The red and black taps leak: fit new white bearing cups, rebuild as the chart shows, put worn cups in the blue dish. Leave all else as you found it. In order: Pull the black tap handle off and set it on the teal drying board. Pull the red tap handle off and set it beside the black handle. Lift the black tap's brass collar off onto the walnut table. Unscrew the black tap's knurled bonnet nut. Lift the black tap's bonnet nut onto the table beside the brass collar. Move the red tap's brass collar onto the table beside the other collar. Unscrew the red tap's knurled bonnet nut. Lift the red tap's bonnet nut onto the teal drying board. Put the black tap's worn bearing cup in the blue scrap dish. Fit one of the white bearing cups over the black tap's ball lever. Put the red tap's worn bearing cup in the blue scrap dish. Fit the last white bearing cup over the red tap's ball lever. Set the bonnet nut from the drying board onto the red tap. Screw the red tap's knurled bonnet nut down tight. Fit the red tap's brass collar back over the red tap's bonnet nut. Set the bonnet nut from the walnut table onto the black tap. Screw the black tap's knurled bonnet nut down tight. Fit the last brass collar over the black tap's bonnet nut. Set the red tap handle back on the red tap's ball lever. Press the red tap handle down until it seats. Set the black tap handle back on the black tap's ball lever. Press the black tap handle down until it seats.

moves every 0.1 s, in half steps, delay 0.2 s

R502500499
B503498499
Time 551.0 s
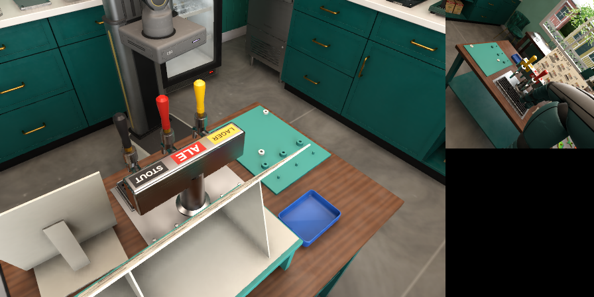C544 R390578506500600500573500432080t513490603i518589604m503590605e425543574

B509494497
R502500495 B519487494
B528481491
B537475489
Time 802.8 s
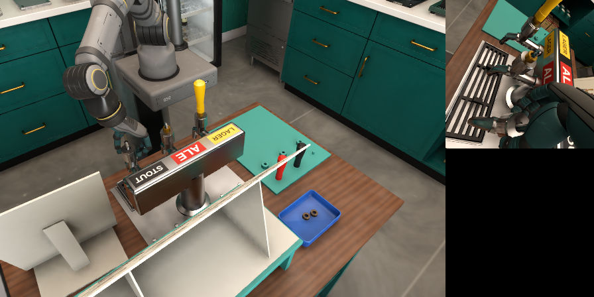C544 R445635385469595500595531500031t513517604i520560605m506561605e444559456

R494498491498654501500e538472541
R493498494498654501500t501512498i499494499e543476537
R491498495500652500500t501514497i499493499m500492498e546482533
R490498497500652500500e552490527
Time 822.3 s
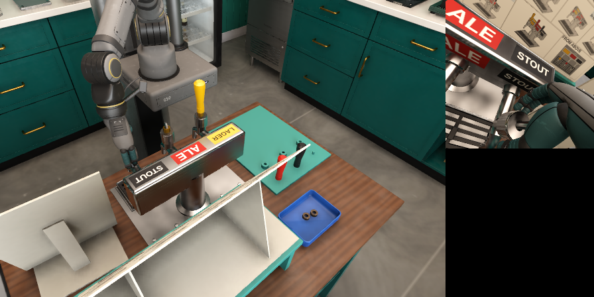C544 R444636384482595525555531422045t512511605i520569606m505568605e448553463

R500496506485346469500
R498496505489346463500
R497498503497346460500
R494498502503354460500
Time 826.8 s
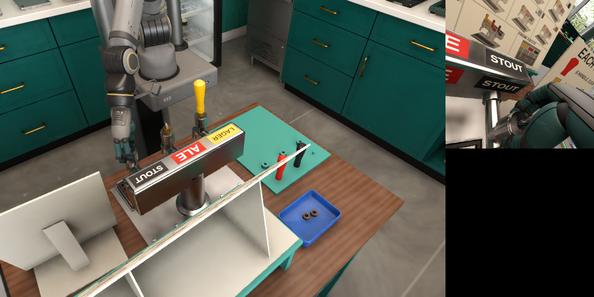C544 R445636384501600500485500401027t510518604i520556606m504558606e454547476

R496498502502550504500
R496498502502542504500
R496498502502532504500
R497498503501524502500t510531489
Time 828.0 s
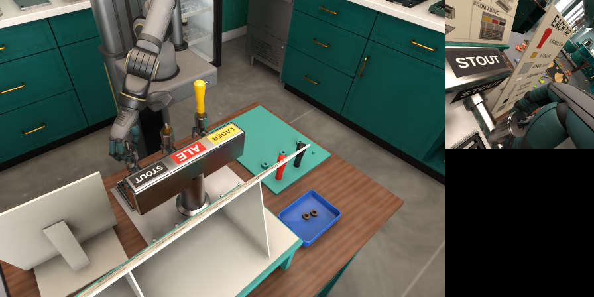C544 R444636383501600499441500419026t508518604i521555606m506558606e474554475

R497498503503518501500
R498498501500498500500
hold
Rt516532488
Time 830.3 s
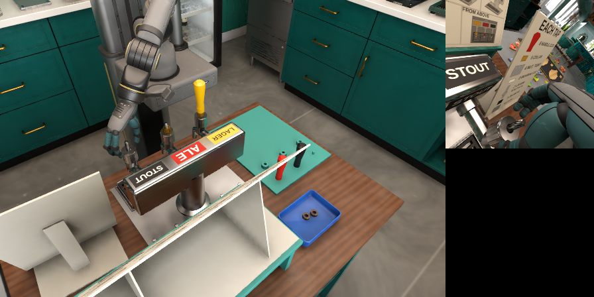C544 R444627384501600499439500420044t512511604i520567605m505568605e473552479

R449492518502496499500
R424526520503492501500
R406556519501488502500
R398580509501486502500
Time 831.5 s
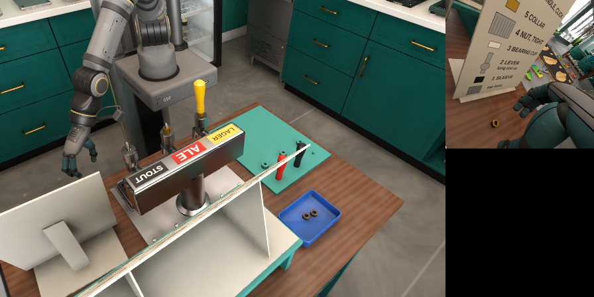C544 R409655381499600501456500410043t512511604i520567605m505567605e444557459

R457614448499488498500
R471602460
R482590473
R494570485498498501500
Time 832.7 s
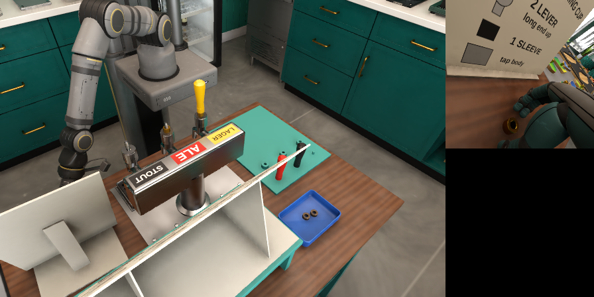C544 R400683371499600501463500407043t512511604i520567605m505567605e427578445

Ri500495500m500495500
Rt500504500i500495500m500495500
Rt500504500i500496500m500495500
Rt500504500i500496500m500495500
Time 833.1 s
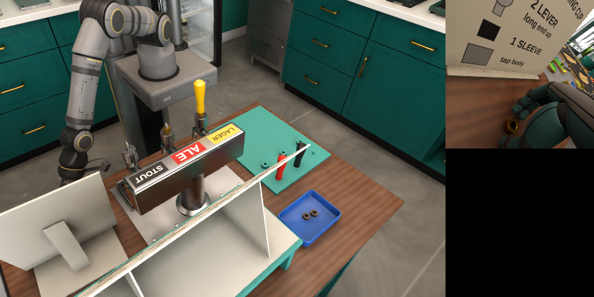C544 R401683371499600501463500407033t512516604i520562605m505562605e427578444

Rt500504500i500496500m500495500
Rt500504500i500496500m500495500
Rt500504500i500496500m500495500
Rt500504500i500496500m500495500
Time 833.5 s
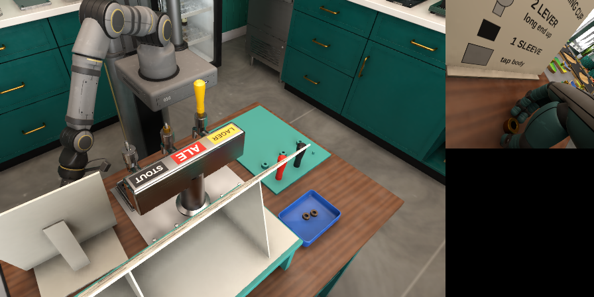C544 R401683371499600501463500407023t513520604i520557605m505556605e427578444

Rt500504500i500496500m500495500
Rt500504500i500496500m500495500
Rt500504500i500495500m500495500
Rt500499500i500495500m500500499
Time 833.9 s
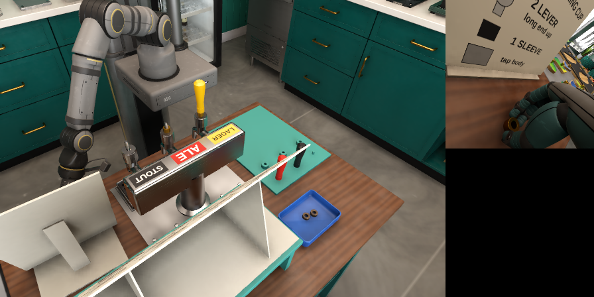C544 R401683371499600501463500407015t513524605i520552605m505551606e427578444

Rt500503499i500499500m500498499
Rt501508498i499499499m500497498
Rt501510498m500496499
Rt501507498m500497499
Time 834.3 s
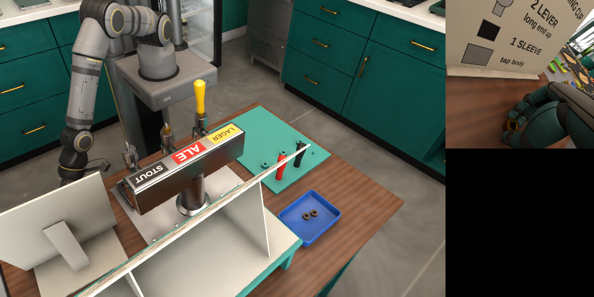C544 R401683371499600501463500407013t513524605i520551606m505549605e427578444

R502490499499498498500i500497499
R502476499m500496499
R509450501497494499500t500506499
R519422505499490498500
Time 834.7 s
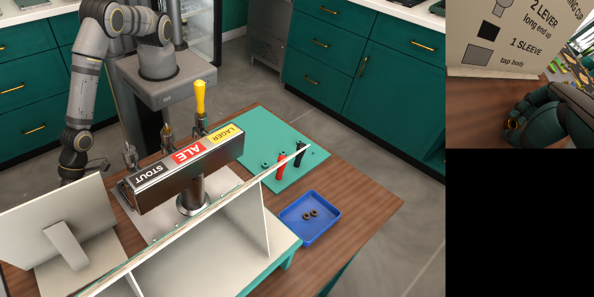C544 R401682371500600500463500407012t513525604i520551605m505550606e426577445

R532396509499484498500
R542380513500478500500t500507498i499497499
R552374516500474500500t500508498m499496498
R561372516500472500500t500509498i499496499m499495498
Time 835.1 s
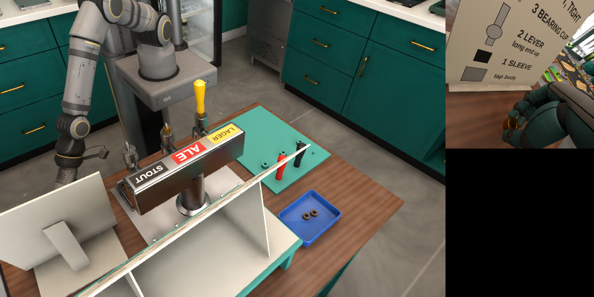C544 R404668372500600499470500405012t513525605i520551605m506549606e427567452

R567374521502470499500
R573376520502470499500
R578378522502470499500
R583382525502470499500
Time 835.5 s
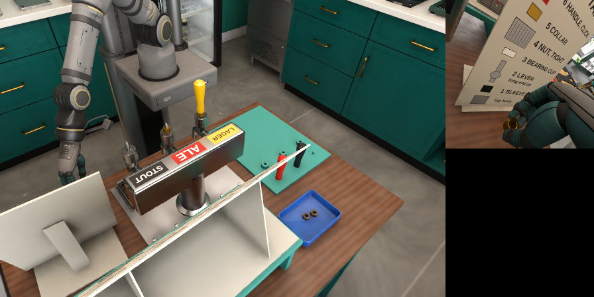C544 R414648375500600499485499401012t513526605i520551605m505549606e430556463

R589388527500470500500
R593394527500470500500
R593402527500472500500
R590416526502476499500
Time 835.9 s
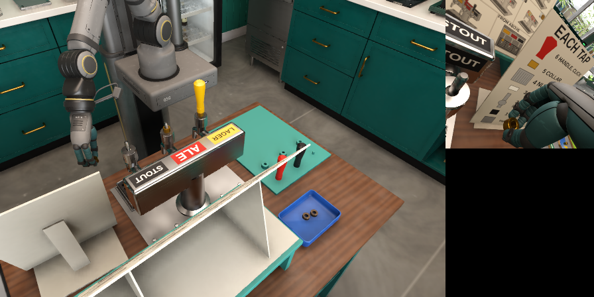C544 R427630379500600499501499400012t513526605i520551605m505549606e436548474

R583436523502480499500
R570460519502486499500
R553482513
R533504508
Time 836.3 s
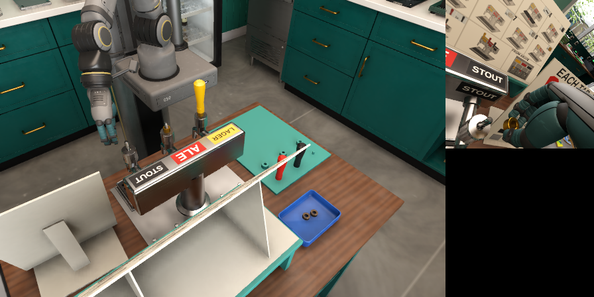C544 R441619382500600499513500401012t513526605i520551605m505549606e440545481

R517512504
R507512501500498500500
hold
hold
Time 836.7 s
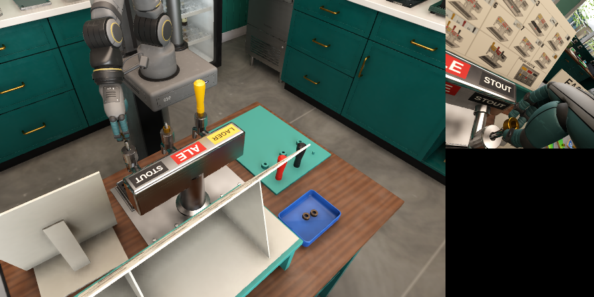C544 R445620384500600500515500401012t513526605i520551605m505549606e441545482

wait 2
R497502499
R496506500
R494510500
R494512500
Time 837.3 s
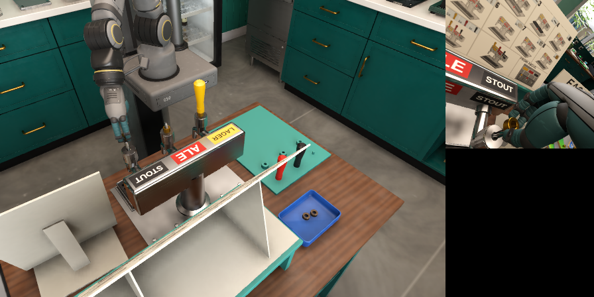C544 R445621384500600500515500401012t513526605i520551605m505549606e441545482

R494512500
R496512502
R498510501
R500510500
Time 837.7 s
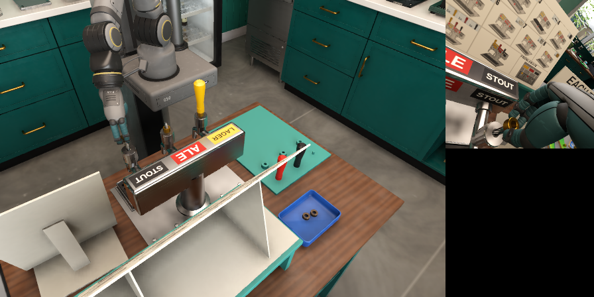C544 R444622384500600500515500401012t513526605i520551605m505549606e441545481

R502510499
R502512499
R502512499t499508498
R499514498
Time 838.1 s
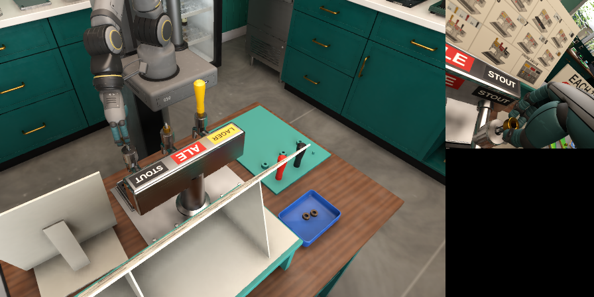C544 R444624384500600500515500401012t513526605i520551605m505549606e441545481

R499514498
R499514498
R500514500
R500514500
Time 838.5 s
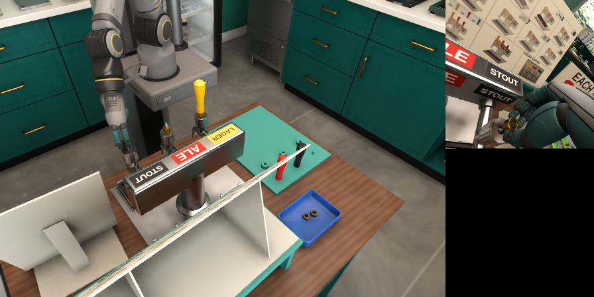C544 R444626384500600500515500401012t512525605i520551605m505549606e440545480

R500514500
R502514499
R502514499
R502512499
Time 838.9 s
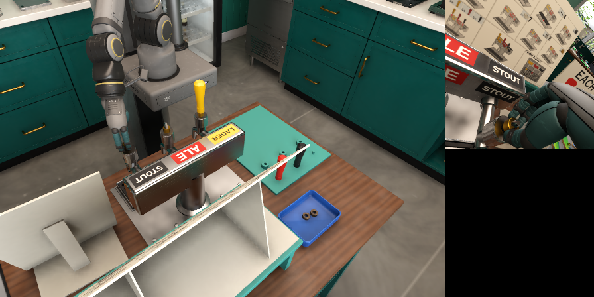C544 R444629384500600500515500401012t512525605i520551605m505549606e440546479

R500510500
hold
hold
hold
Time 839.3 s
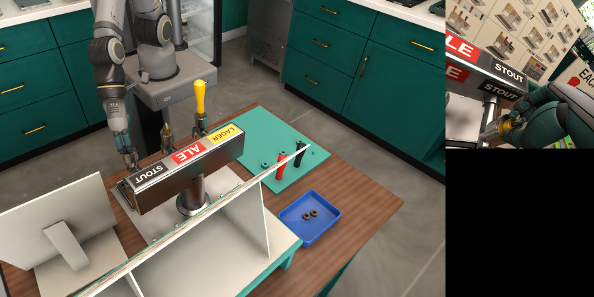C544 R444630384500600500515500401012t512525605i520551605m505549606e439546478

Rt500504499i500498500m500498499
R499502498502498499500t499500500i500499500m500499500
Rt500499500i500501500m500501500
Rt500498500i500502500m500502500
Rt500498500i500503500m500503500
R502500499t500497500i500504500m500504501
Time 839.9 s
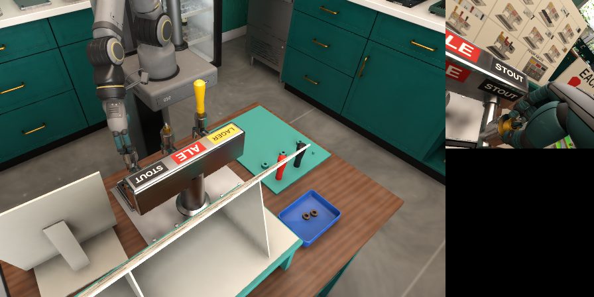C544 R444630384500600500516500401015t512523605i520552605m505550605e439546478

R502486499500502500500t500493500i500510500m500513500
R502468499t501488499i500517499m500520499
R504448498t501490500i500513500
R510436498500500500500i500507500m500508500
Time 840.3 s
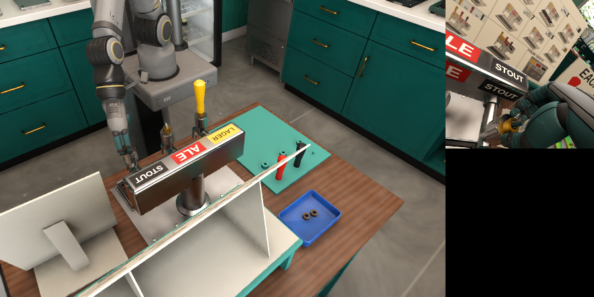C544 R444629384500600500516500401030t512517605i520561605m505561606e440546479

R538438498500498500500t500498500m501500500
R569448496500494500500
R604466497500490500500
R626480497500486500500i500499500
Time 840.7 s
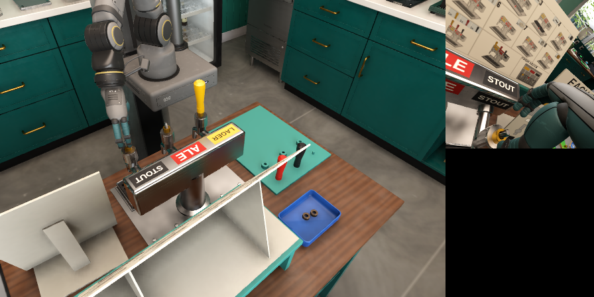C544 R450618384500600500517500401043t513512605i520568605m506568605e442545482

R640496499500482500500
R645504502500480500500
R649512505500480500500
R647518507500480500500
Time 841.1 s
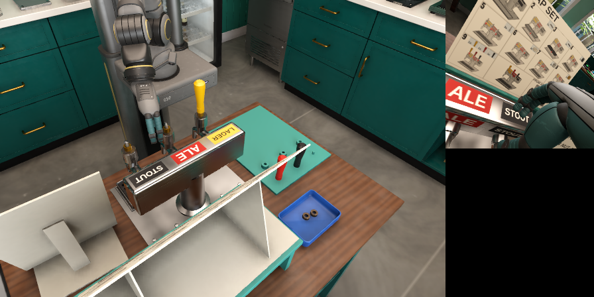C544 R469617383500600500525500403043t513512605i520567605m506567605e445545481

R646522510500480500500
R645528512500480500500
R644530515500480500500
R643534518499480498500
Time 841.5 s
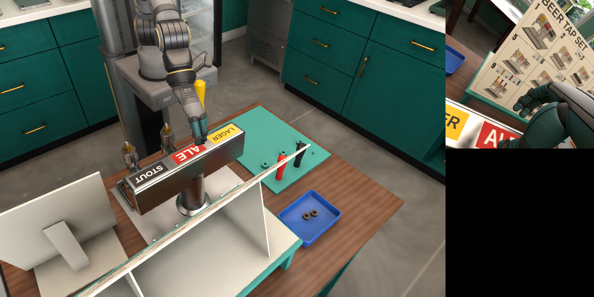C544 R495621385500600501536501407043t513512605i520567605m506567605e450547475

R641538523499480498500
R639542528499480498500
R636546533500480500500
R632552537500480500500
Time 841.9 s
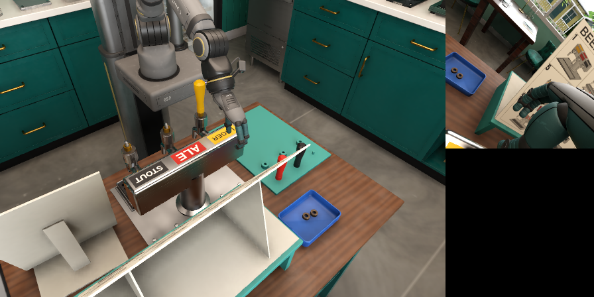C544 R514626388500600500545500411043t513512605i520567605m506567605e458551469

R626558544500478500500
R618568552499478498500
R602580556499480498500
R585594556499484498500e558540489
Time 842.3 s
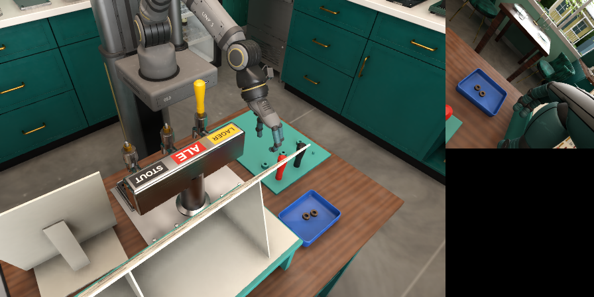C544 R537637395500600501556501417043t513512605i520567605m506567605e468557465

R560606547500488500500
R535612533500490500500
R516608519
R506596510
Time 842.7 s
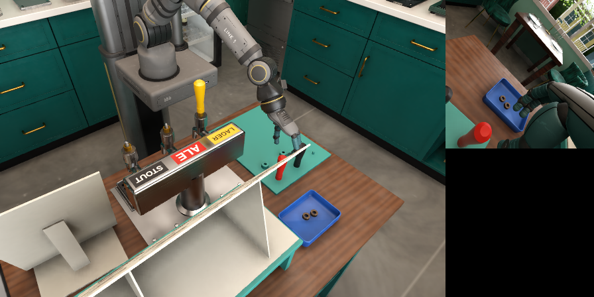C544 R546651402499600501561501421043t513512605i520567605m506567605e477563463

R500574504
R498552501
R497530499
hold
